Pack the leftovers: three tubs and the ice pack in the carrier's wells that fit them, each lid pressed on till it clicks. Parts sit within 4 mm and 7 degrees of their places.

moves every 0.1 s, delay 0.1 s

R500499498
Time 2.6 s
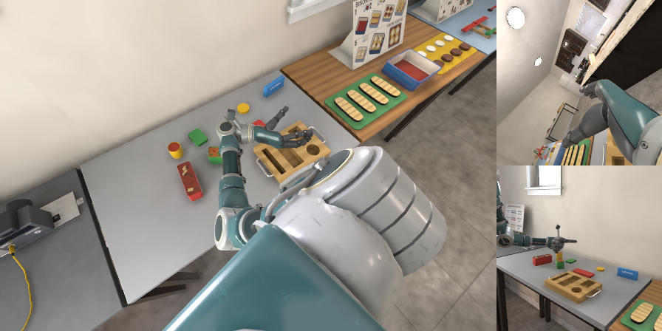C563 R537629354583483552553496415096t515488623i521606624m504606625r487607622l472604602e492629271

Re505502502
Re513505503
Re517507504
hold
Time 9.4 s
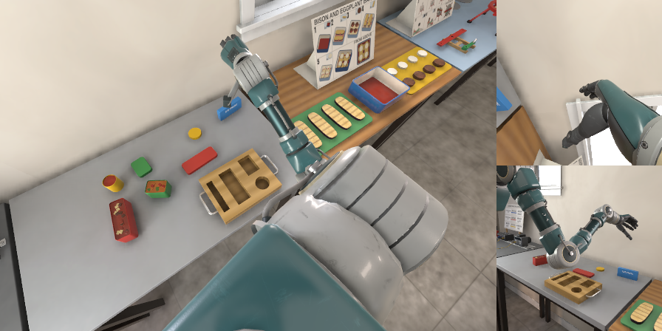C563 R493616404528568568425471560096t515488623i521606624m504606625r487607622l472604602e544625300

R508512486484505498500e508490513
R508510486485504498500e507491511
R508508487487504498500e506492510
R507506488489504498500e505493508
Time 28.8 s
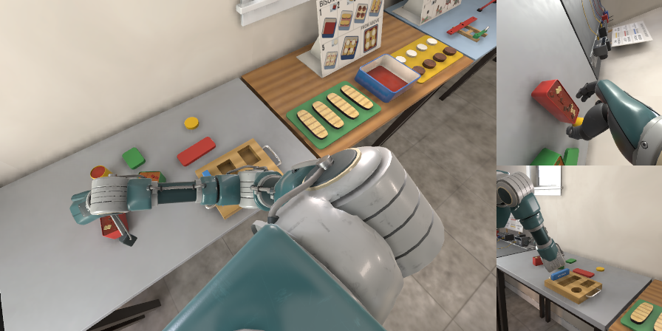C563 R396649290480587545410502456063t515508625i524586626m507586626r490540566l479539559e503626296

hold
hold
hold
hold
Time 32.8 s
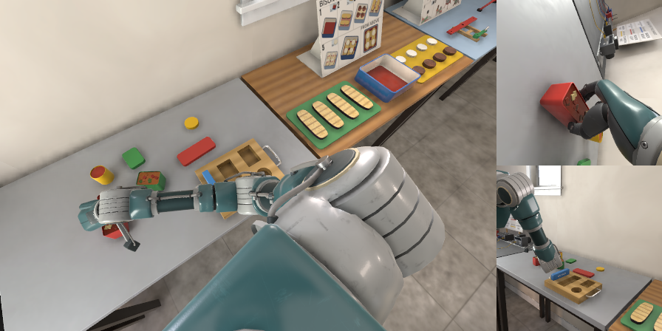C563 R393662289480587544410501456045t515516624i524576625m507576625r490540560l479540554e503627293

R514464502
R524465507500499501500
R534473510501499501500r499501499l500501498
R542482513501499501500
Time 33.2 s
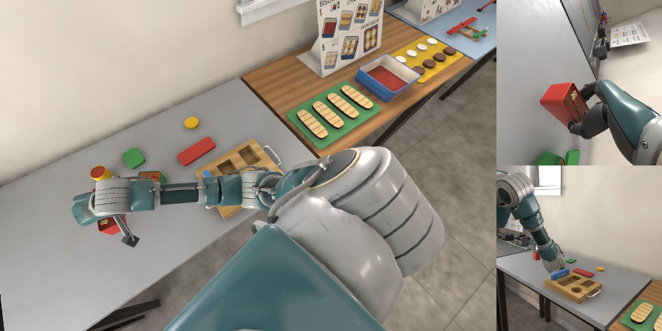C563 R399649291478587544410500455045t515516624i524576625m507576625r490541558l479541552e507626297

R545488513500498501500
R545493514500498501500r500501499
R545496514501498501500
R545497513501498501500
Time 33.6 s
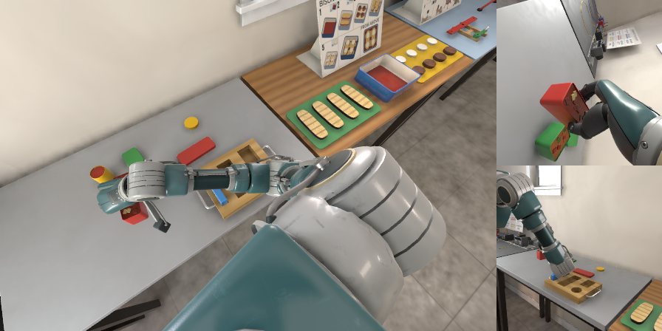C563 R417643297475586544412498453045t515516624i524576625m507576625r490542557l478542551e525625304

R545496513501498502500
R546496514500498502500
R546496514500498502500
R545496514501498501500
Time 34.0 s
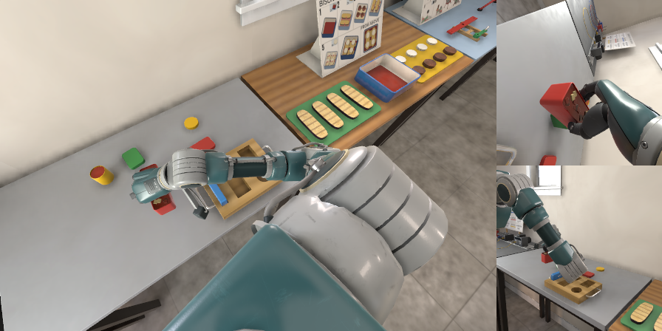C563 R436641303471585544413496450045t516516624i524576625m507576625r490542556l478542551e547618310

R545497513501498501500
R545497514500498501500
R545496514500498502500
R545496514501498502500
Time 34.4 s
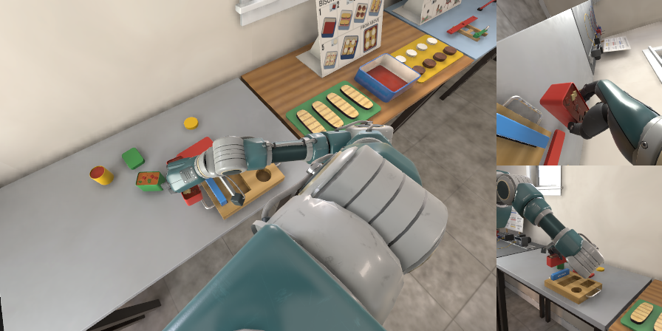C563 R455640310467584543415494448045t516516624i524576625m507576625r490542556l478542551e570601315

R543497512501498501500
R530499508
R515500504500499500500
R508500502
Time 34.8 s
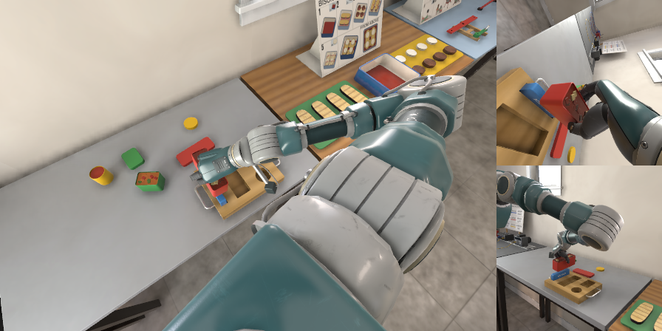C563 R471639315464583543417493445045t516516624i524576625m507576625r490542556l478542551e584574318

R508500503
R510501502
R510501502
R509501501
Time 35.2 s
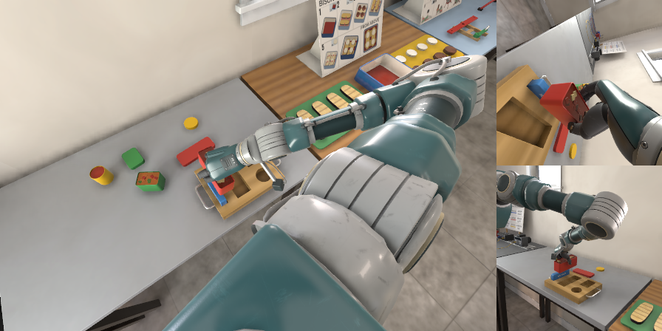C563 R476639317464583543417492445045t516516624i524576625m507576625r490542556l478542551e586567320

R509500503501500500500e496475508
R509501503e491470512
R508503500500499500500e489474513
R510508500
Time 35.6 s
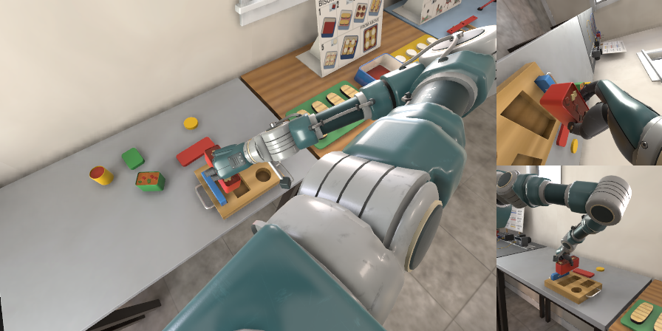C563 R480640319464582543417493445045t516516624i524576625m507576625r490542556l478542551e584557323

R513513502500499500500
R513514504500499501500
R511515502
R505516500
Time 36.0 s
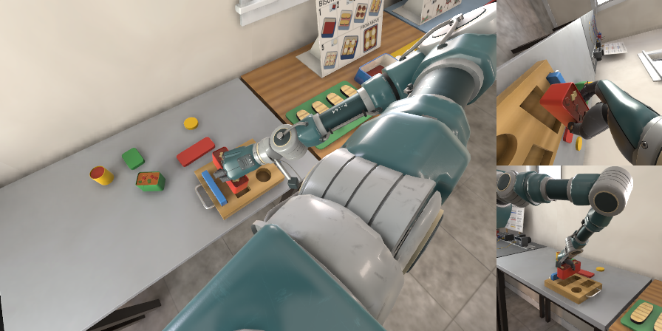C563 R485645320462582542418491443045t516516624i524576625m507576625r490542556l478542551e583552324

R501513498
R498506497
hold
hold
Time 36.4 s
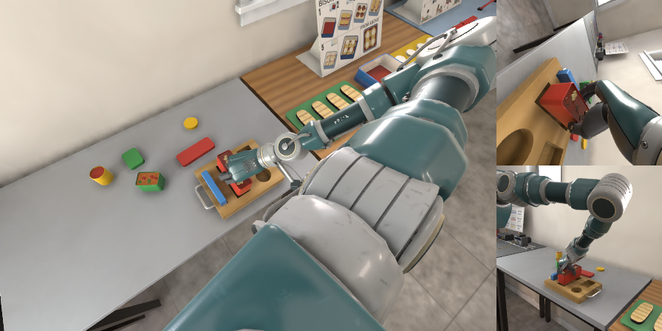C563 R487650321462582542418491443045t516516624i524576625m507576625r490542556l478542551e584557323

R498498498
hold
hold
hold
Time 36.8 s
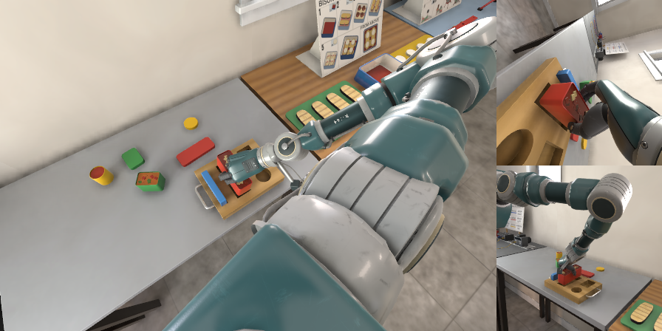C563 R487650321462582542418491443045t516516624i524576625m507576625r490542556l478542551e584556323

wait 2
R496500498
R495502498
R495503498
R497504498
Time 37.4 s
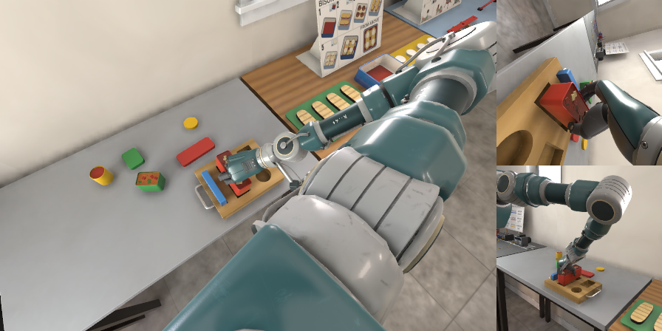C563 R487651321462582542418491443045t516516624i524576625m507576625r490542556l478542551e584558322

R498503498
R499502497
R500501497t501532491i498484497r500501500
R500501497
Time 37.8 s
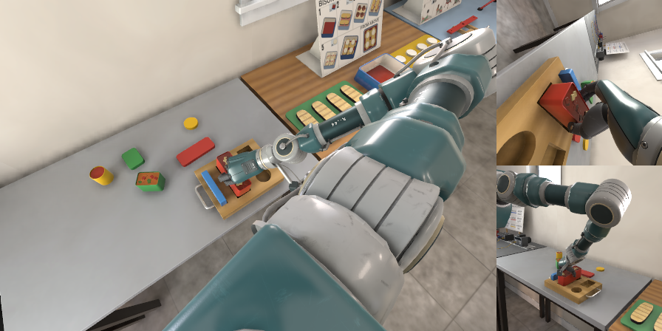C563 R487652321462582542418491443045t516516624i524576625m507576625r490542556l478542551e585560322

R499502498500500498500
R497502499500500497500
R495502499500500496500
R495503498500500495500
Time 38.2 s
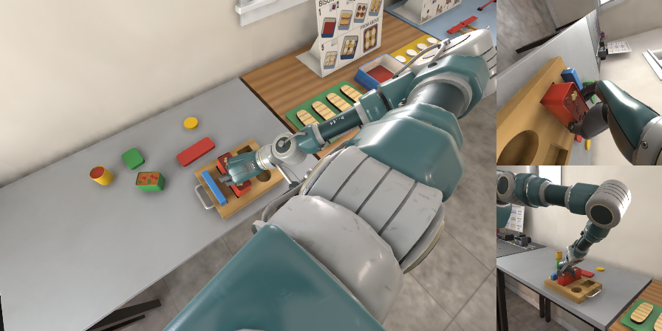C563 R487654321464583542418493444045t515516624i524576625m507576625r490543556l478542551e584560322

R494503498500500495500
R495503498499499495500
R496503499499499496500
R497503499500500497500
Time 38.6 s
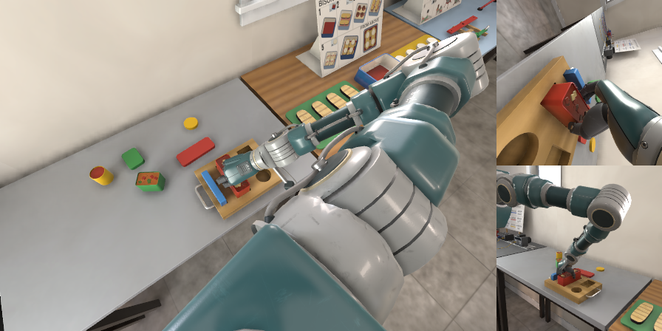C563 R486656321471586541418499443045t515516624i524576625m507576625r490543556l478542551e582562324

R498504498500500498500
R499504498
R500504498
R500504498
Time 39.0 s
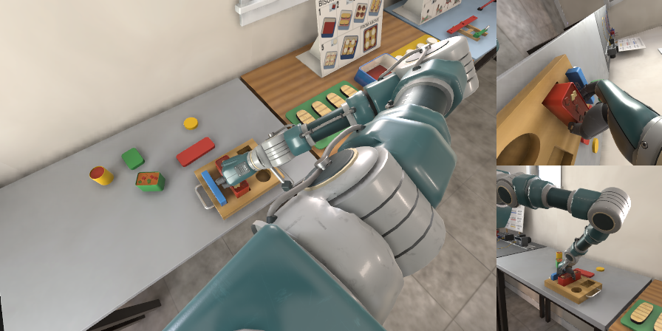C563 R485659321473587541418501443045t515516624i524576625m507576625r490543556l478542551e580564325

R500504498
R500503498
hold
R500499498
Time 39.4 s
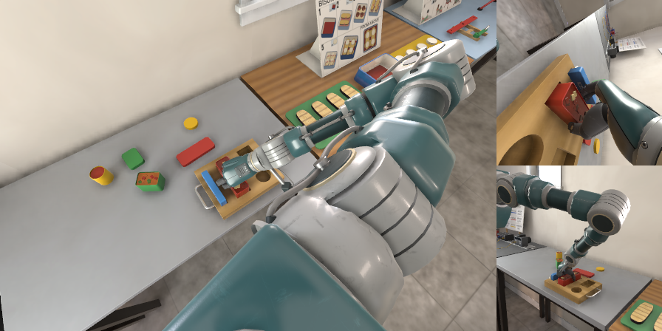C563 R485660321473587541418501443045t515516624i524576625m507576625r490543556l478542551e580566325

hold
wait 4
R499499499t501520496i499490498m499490497
R499498499t500503500i500498500m500498500
Rt500499500i500501500m500501500
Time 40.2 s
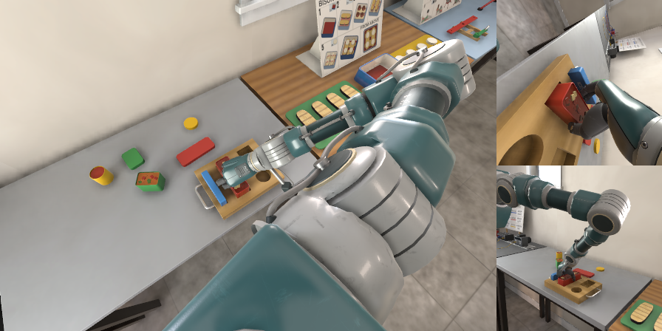C563 R485660321473587541418501443046t515515624i524576625m507576625r490543556l478542551e580566325

R500498498t500499500i500502500m500502500
Rt500499500i500502500m500502500
Rt500499500i500503500m500503500
Rt500494500i500507500m500507500r500499502l500499502
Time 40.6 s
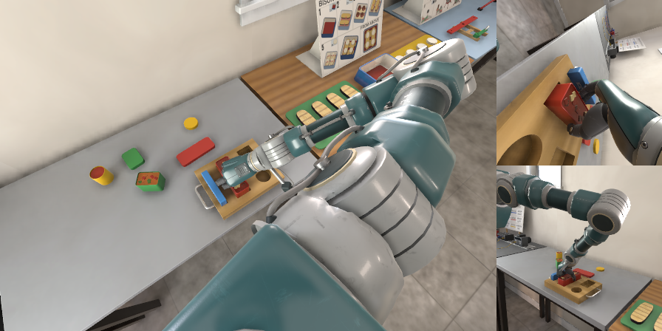C563 R485659321473587541418501443051t515512624i524578626m507578625r490543556l478542551e580565325

Rt500493500r500497504l500499503
Rt500496500r500498506l501498506e503500498
Rt499500500r500500504l500500504e505503495
Rt500502500r500500503l500500502
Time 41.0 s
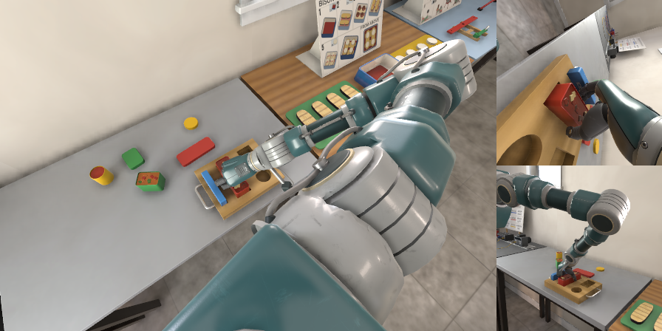C563 R485659321473587541418501443063t515507624i524585626m507585625r490540561l478540555e581565325

Rr500500502l500500502e505505494
R499499500r500500502
Rr500500502e506504494
Rr500500502l500500501e506505493
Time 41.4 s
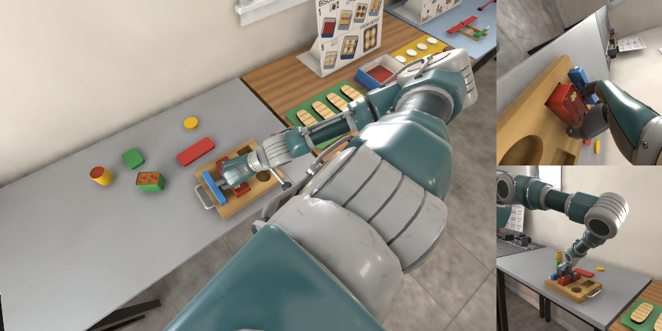C563 R485659321473587541418501443062t515508624i524585626m507585625r490541564l478540558e582568323

Re507506492
Rl501500501e506508491
R500499499501501500500e507508490
Re507509489
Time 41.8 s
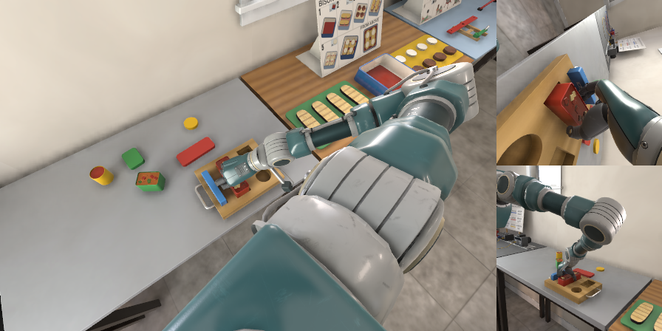C563 R485659321473587541418501443062t515508624i524585626m507585625r490541566l479540559e585571319

R499500499l500499501e507511488
Re507513486
Re508515483
Re509519478
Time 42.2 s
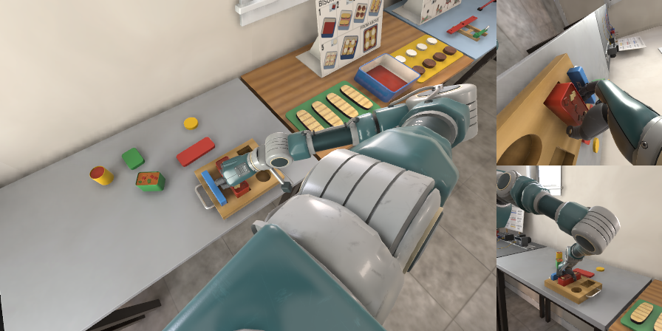C563 R485660321473587541418501443062t515508624i524585626m507585625r490541566l479539560e588577313

R500500499e509523473
Re507527469
Re504531465
Re501534461
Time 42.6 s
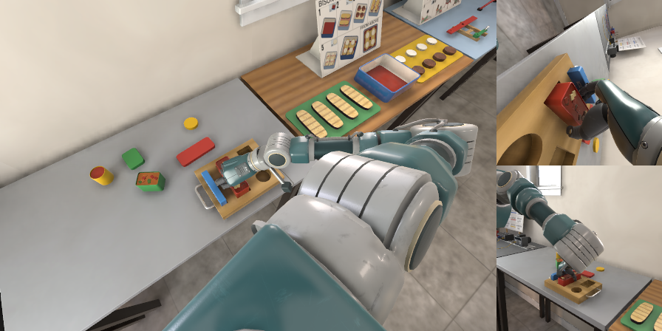C563 R485660321473587541418501443062t515508624i524585626m507585625r490541566l479539560e591587302

Re496536459
Re491537457
Re485538456
Re479536457
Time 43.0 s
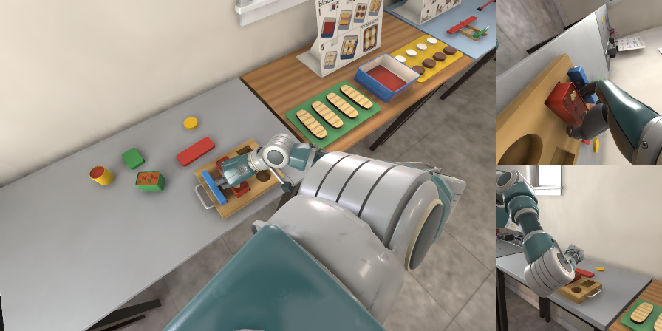C563 R485659321472587541418501443062t515508624i524585626m507585625r490541566l479539560e589603284

Re483524471
hold
hold
R500498500i500501500m499501500
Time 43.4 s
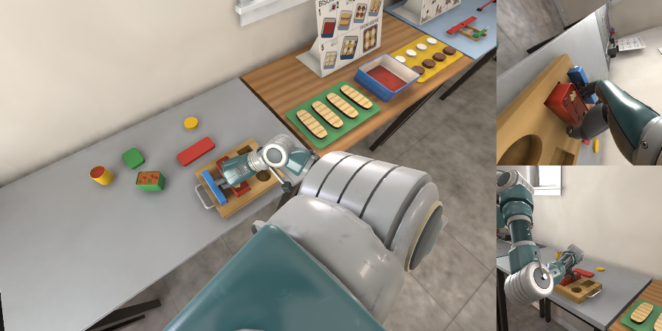C563 R486659321472587541418501443062t515508624i524585626m507585625r490541566l479539560e584613272

R499492499t500499500
R498483499m500501500
R491472499500497500500m500501500
R482465499500493500500e493500528
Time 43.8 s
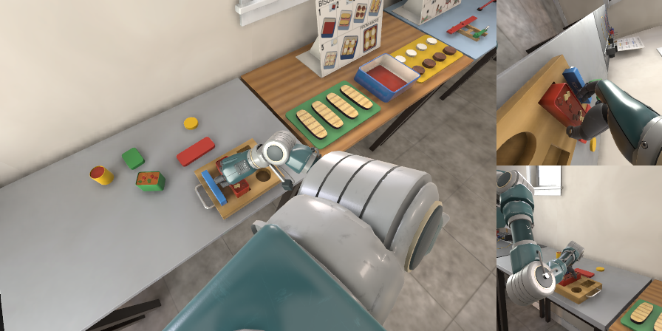C563 R485654321472587541418501443063t515508624i524586626m506586625r490541566l479539560e584612273

R470471499499488500500e482504540
R460481499499484500500e471507547
R457491499500482499500e464508545
R458497498500481500500e461508539
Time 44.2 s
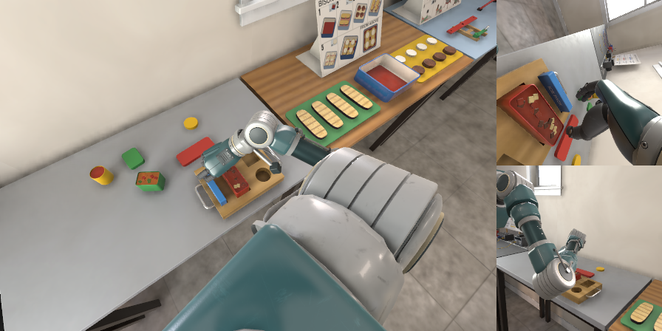C563 R471644320465587534430501428063t515508624i524586626m506586625r490541566l479539560e577614289

R460501498499481500500e460508533
R462502498499481500500e458508528
R463502498500481500500
R462502498500482500500
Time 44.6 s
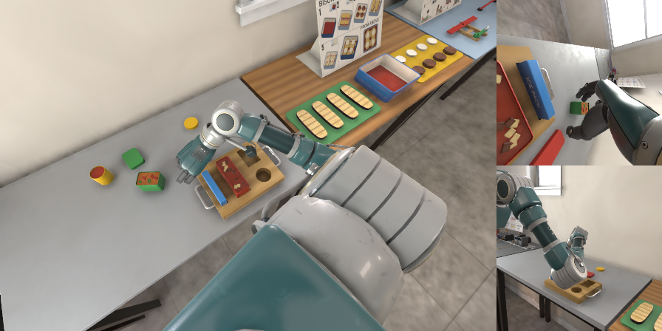C563 R455645320458588523453500412063t515508624i524586626m506586625r490541566l479539560e559618303

R462502498500482500500
R461502498500482500500
R460503498500481500500
R458504498500482500500
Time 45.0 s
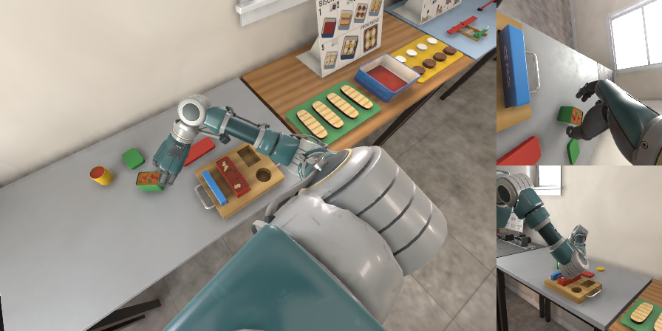C563 R438646319453588510479500402063t515508624i524586626m506586625r490541566l479539560e539619312

R457506498500483500500
R458507498500485500500
R470509498500491500500
R483509498
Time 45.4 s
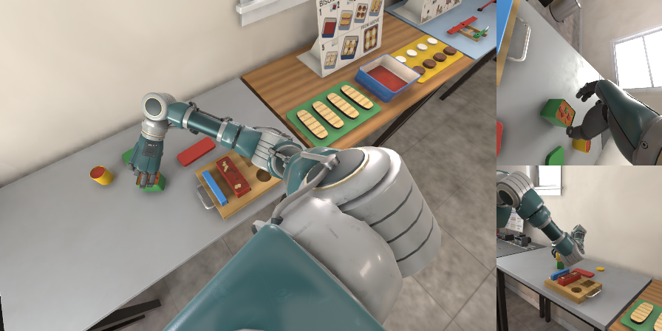C563 R420649318452588498503499400063t515508624i524586626m506586625r490541566l479539560e515616316

R494506498
R499501499501500500500
hold
hold
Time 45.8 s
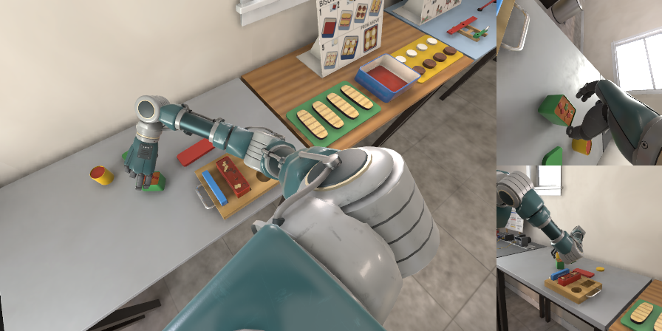C563 R418651318453588497504499400063t515508624i524586626m506586625r490541566l479539560e510615316

hold
R500504499
R500510499
R500517499
R500521499
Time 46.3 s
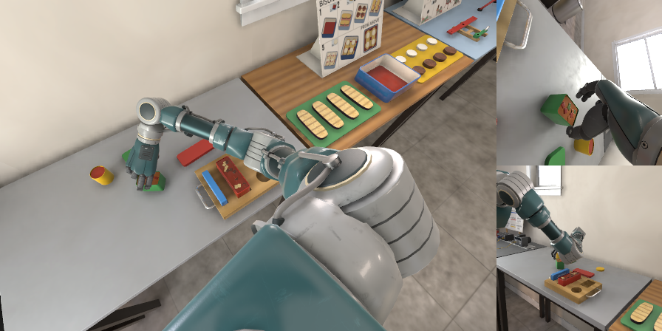C563 R418654318453588498504499400063t515508624i524586626m506586625r490541566l479539560e510615315

R500518498
R500512498
R500506499
hold
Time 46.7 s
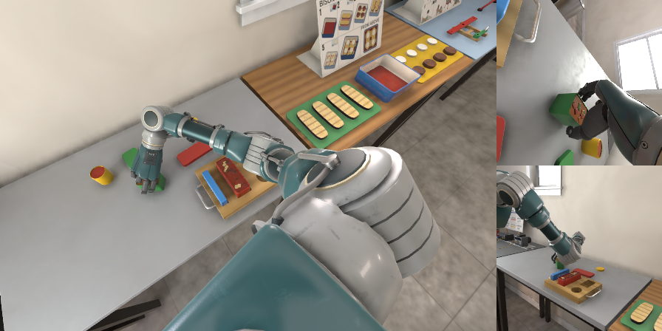C563 R418661318453588498504499400063t515508624i524586626m506586625r490541566l479539560e510616314

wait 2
R500500498t500505500i500495500m500495500
R500502498
Rt500505500i500495500m500495500
Rt500504500i500495500m500495500
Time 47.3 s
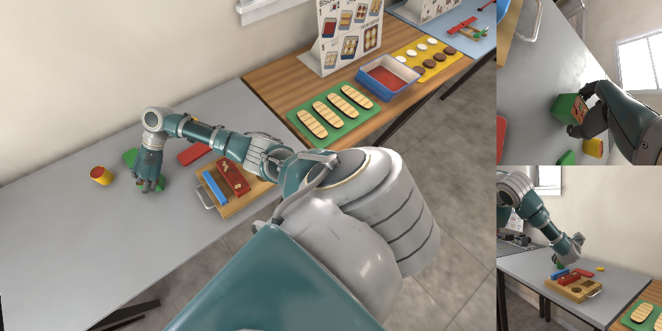C563 R417662318453588498504499400056t515511624i524582626m506583625r490541566l479539560e510617313

Rt500504500i500495500m500495500
Rt500504500i500495500m500495500
Rt500499500i499499500m500499500
Rt500510499i499496499m500496499r500500499l500500499
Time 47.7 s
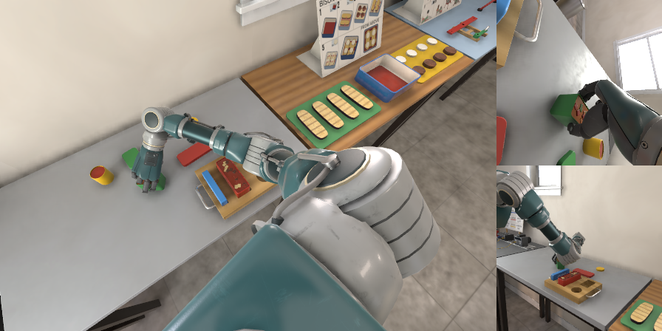C563 R417662318453588498504499400049t515513625i524577626m506577625r490541566l479539560e510617313

Rt501520497i499491499m500492498r500500497l501500497
Rt502527495i499487498m500488497
Rr500500497l501501497
Rt502527494i499485497m500486496r500500497l501501497
hold
Rr500500497l500500498
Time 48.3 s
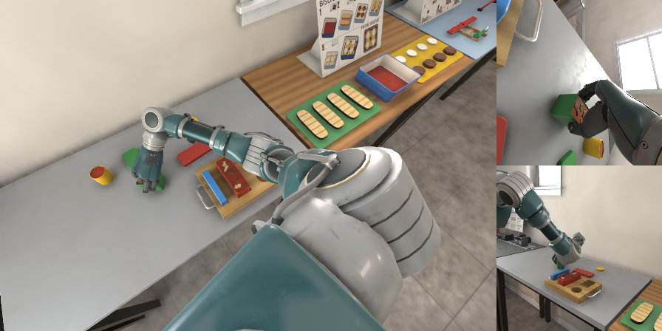C563 R417662318453588498504499400045t515516625i524576625m507576625r490541561l479540555e510617313

R501498499
R501492499r500501497l500500498
R501483499
R503470499499502500500
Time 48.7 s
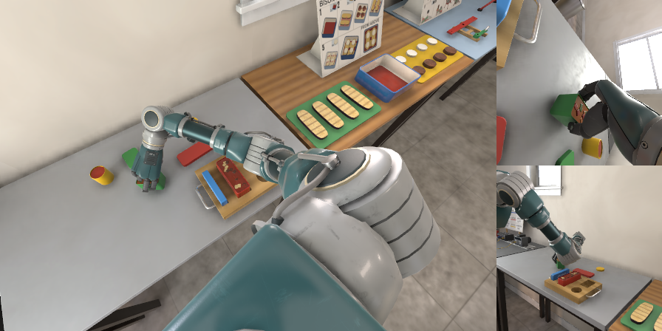C563 R418660318453588498504499400045t515516625i524576625m507576625r490541558l479540553e510616313

R507461500499504501500r499501498l500501499
R517460503499508501500
R527464505499511501500
R536473508499513502500r500501499l500501499
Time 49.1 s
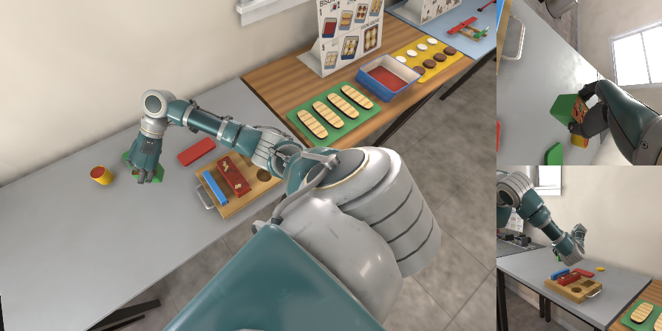C563 R423645320452588501495498400045t515516625i524576625m507576625r490542556l478541552e516615316

R542483510499514502500
R545491510499515502500e552504491
R545496510499516502500
R545499510499516503500
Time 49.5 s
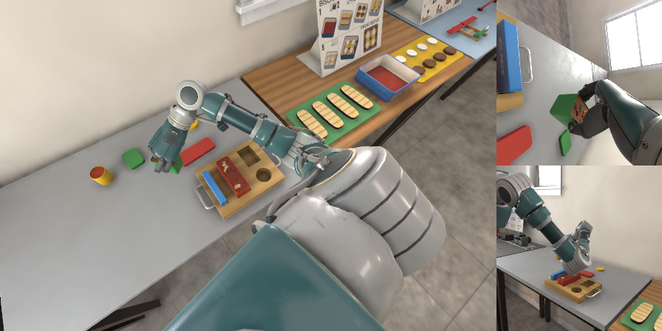C563 R440638325450586511474497404045t515516625i524576625m507576625r490543556l478542551e536616315

R546500511499516503500
R547500511499516502500
R546500511500517502500e549492474
R545499511500517502500e545492470
